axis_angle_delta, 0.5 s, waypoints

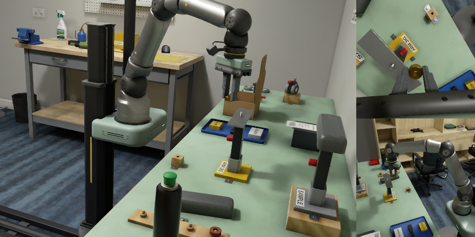R 507 -281 243, 0 0 -100, -83 55 0, 26. Base. Camera 705 -1361 520, -30 90 -32, 94 34 7

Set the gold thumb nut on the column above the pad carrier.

position: 4.7 -3.0 -1.0; rotation: 0.01 0.00 1.00 2.9; gripper: 0.0
base: 0.0 0.0 0.0
